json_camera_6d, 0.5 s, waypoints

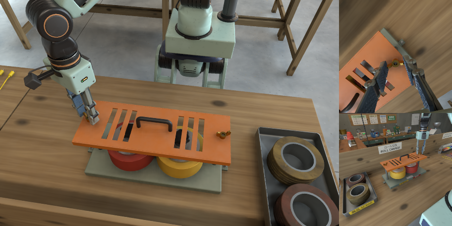R -230 1 670, -1 64 77, -81 -46 37, 39. Base. Camera 729, 1 -63 -77
{"arm": {"position": [-0.230, 0.001, 0.670], "rotation": [-0.588, 0.617, -0.524, -0.809, -0.459, 0.367], "gripper": 0.039}, "base": [0.000, 0.000, 0.000]}

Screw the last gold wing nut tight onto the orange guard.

{"arm": {"position": [-0.230, 0.000, 0.670], "rotation": [-0.494, 0.664, -0.561, -0.870, -0.386, 0.307], "gripper": 0.052}, "base": [0.000, 0.000, 0.000]}
